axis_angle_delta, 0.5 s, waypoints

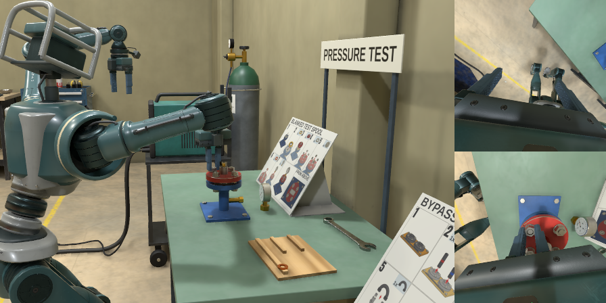R 472 -174 150, 1 1 -100, 96 -29 0, 18. L 390 284 378, 0 0 -100, 0 -100 0, 110. Base. Camera -413 -1280 499, 64 74 -21, 76 -65 0

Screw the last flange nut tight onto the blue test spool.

right position: 0.0 -0.1 0.0; rotation: 0.01 0.02 -1.00 1.8; gripper: 3.3
left position: 0.0 0.0 0.0
base: 0.0 0.0 0.0
